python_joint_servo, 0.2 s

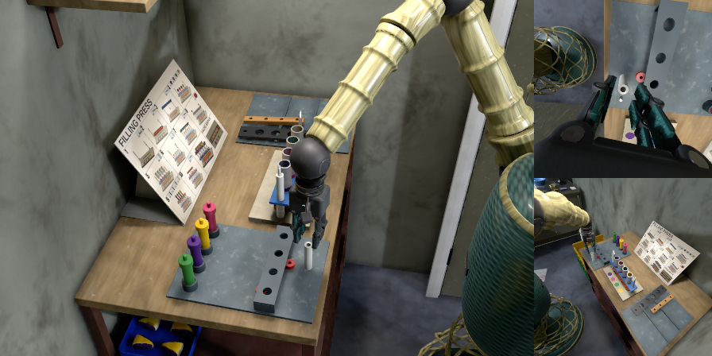R joints 151 9 45 113 -32 -56 -21, 576 64 130, 0 0 -100, 98 -18 0, 34. Torso joints 476. Camera 405 997 1140, 21 -72 -66, -97 -25 -3
arm.servo_j([2.635, 0.165, 0.791, 1.971, -0.565, -0.983, -0.367])
arm.gripper.move(0.034)
torso.move(0.476)

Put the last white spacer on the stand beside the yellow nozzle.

arm.servo_j([2.633, 0.165, 0.790, 1.972, -0.565, -0.978, -0.367])
